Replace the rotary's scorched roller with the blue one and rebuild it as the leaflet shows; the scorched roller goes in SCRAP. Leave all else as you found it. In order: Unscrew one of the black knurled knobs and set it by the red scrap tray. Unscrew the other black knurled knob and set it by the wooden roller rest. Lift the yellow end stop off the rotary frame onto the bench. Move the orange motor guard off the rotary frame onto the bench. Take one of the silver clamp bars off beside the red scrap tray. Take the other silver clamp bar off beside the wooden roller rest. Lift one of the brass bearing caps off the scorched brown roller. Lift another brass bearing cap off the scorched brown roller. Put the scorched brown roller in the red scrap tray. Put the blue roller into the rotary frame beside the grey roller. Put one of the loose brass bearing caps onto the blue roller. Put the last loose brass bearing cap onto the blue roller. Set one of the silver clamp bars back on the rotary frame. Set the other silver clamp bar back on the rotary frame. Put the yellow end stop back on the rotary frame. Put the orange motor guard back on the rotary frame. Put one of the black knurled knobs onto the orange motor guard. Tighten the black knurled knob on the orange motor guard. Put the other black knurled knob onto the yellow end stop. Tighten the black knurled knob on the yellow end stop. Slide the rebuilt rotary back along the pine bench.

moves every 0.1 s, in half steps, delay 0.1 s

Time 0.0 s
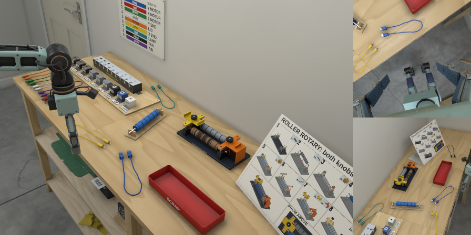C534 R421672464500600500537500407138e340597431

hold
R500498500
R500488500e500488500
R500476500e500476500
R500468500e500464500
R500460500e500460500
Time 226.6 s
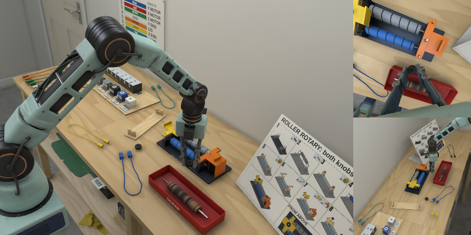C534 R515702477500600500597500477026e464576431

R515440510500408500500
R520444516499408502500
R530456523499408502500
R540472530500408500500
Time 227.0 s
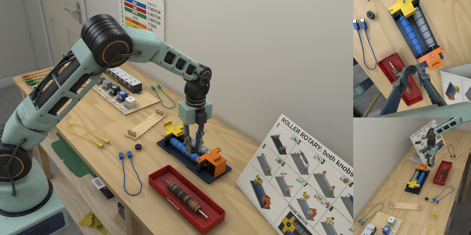C534 R518687479500600500585500553026e464574425

R545490536500408500500
R547506537500408500500
R544524535501410498500
R539534532501412498500
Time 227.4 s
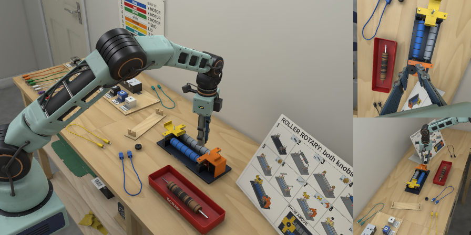C534 R528684486499600500531500595026e472583426

R525538520501426498500
R512536511501446498500
R505526503501470498500
R502518501
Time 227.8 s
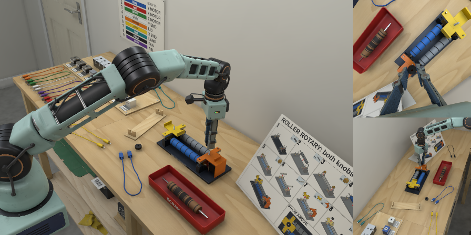C534 R534691491500600500477500597026e479594428

R500510500
hold
hold
hold
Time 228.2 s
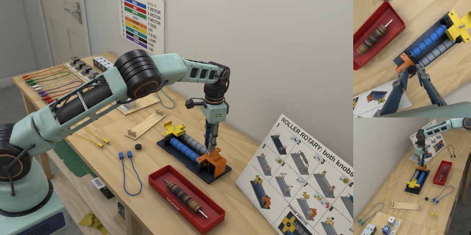C534 R534694491500600500472500596026e479595428

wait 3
R500506500
R502512501
R502516501
R500514500
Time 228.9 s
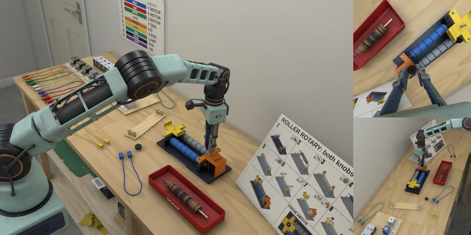C534 R534695491500600500472500596026e480596428

hold
R500502500
hold
hold
R500508500
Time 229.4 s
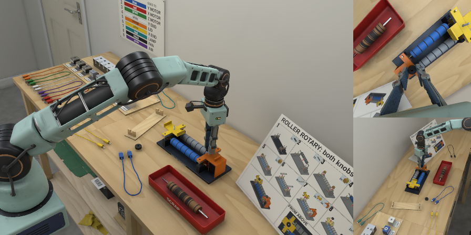C534 R534697491500600501472500596026e480596429

R500516500
R500516500
R500510500
R499506502
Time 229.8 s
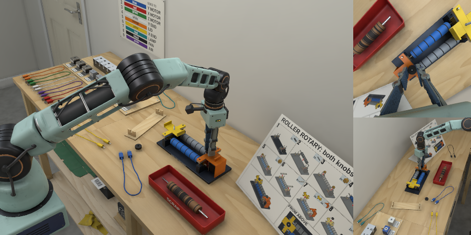C534 R534699491500600500472500596026e481597429

hold
hold
R499506502500544500500
R499506502500588500500
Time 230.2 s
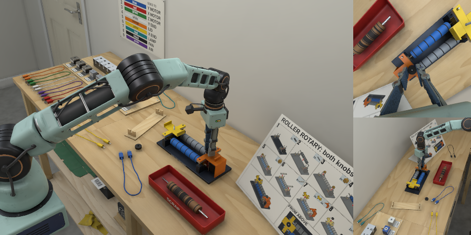C534 R534699491500600500476500597026e481598429

R499506502500602500500
R499506502500606500500
R499506502500606500500
R499506502500606500500
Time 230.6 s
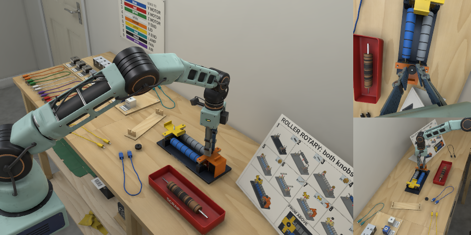C534 R534699491500600501551500586026e478595433

R499506502500606500500
R499506502500606500500
R499506502500606500500e490494515
R499506502500606500500
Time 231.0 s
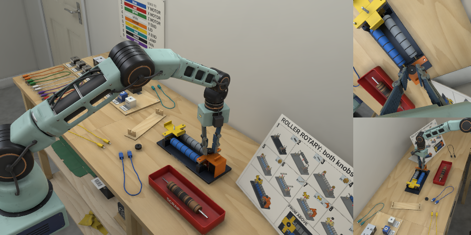C534 R534699491500600500594500534026e475593437

R499504502500606500500
R499504502500606500500
R499504502501606498500
R501504503500606500500
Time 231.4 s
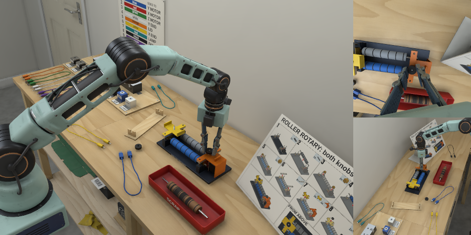C534 R534700491500600501586501448026e472592441

R501504503500606500500
R501504503500606500500
R501504503500606500500
R501504503500606500500
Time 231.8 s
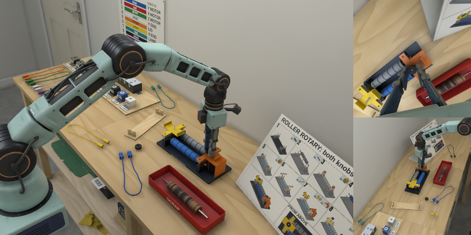C534 R534700491500600501524501403026e469591446

R501504503500606500500
R501504503500606500500
R501504503500606500500
R501504503500606500500
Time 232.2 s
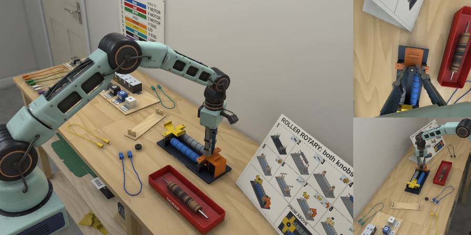C534 R534700491499600501447500415026e466592451

R501504503500606500500
R501504503500606500500
R501502503500606500500
R501502503500608500500
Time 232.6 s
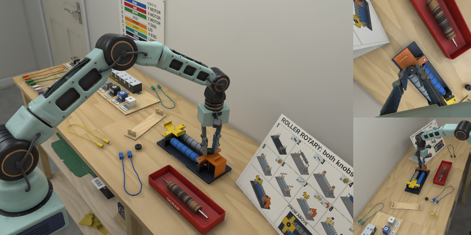C534 R534700491500600501403500477026e463593456

R501502503500608500500
R501502503500602500500
R501502503500582500500
R501502503500558500511
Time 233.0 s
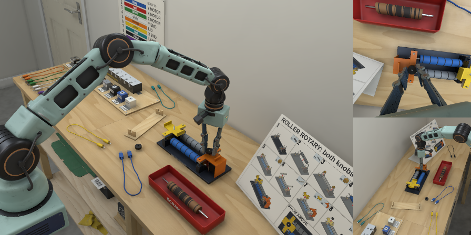C534 R534700491500600501414499552026e460594461

R501502503500532500500
hold
hold
hold
hold
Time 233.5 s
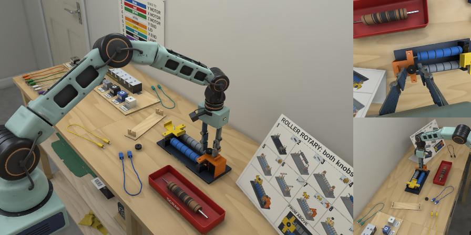C534 R534700491500600501427499568037e459596463

R498500499500456500500
R498500499500412500500
R501500498500396500500
R500500500500396500500
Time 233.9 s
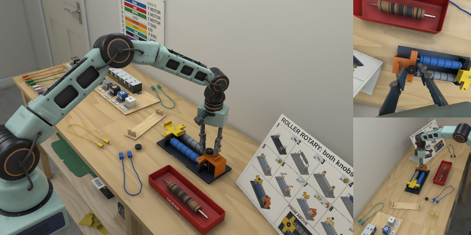C534 R534700491500600501405499532037e460594461

R500500500500394500500
R500500500500394500500
R501500498500396500500
R500500500500396500500
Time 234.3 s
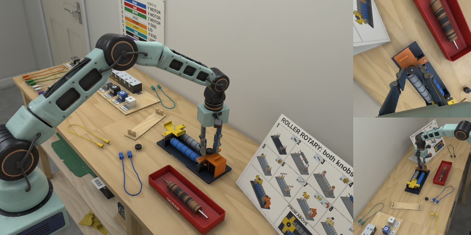C534 R534700491500600501411500454037e463593456

R500500500500396500500
R500500500500396500500
R500502500500396500500
R500502500500396500500
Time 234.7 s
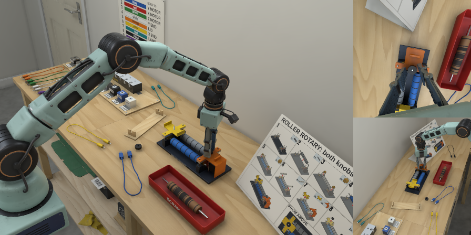C534 R534700491500600500470500405037e466592451

R500500500500396500500
R500500500500396500500
R500500500500396500500
R500500500499396502500
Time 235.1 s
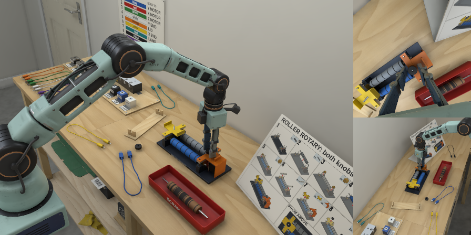C534 R534700491500600501547500412037e469591447

R500500500499396502500
R500500500500396500500
R498502499500396500500
R499502497500396500500
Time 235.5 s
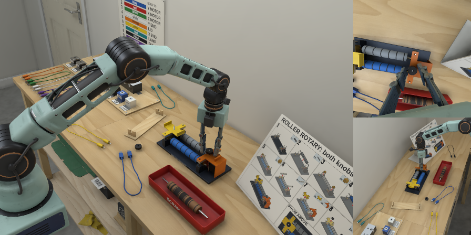C534 R534700492500600501592500462037e472592442

R501502498500396500500e519510472
R500500500500396500500
R500498500500396500500
R499500502500394500500
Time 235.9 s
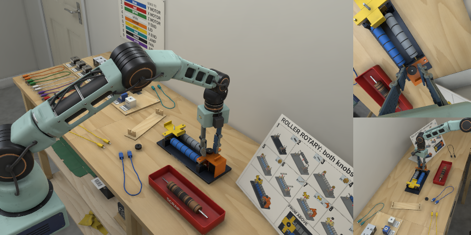C534 R534700491500600501588500548037e476594436

R500502500500396500500
R500502500500398500500
R500500500500398500500
R500500500500398500500
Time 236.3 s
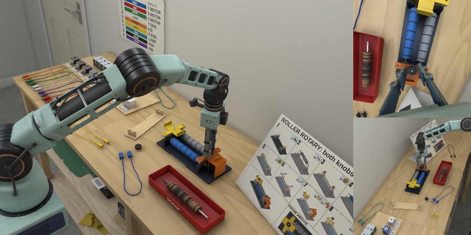C534 R534700491500600501528499596037e479596432

R502500501500418500500
R500500500500442500500
R500500500500470500500
hold
